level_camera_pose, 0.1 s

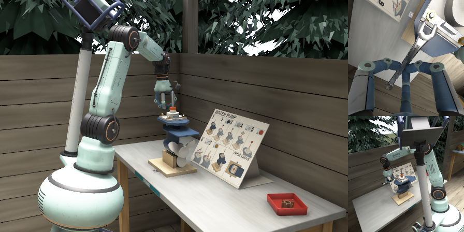R -46 320 1797, 7 100 1, -89 7 -44, 8, tips 0 -20 133, 7 4 132, -7 4 132. Base. Camera 1313, 0 20 98, 100 0 0
R488580699507600501411507456008t500500500i500500500m500500500 B500500500

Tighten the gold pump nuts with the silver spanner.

R489580699509600502411509455000t500504498i496497497m504497497
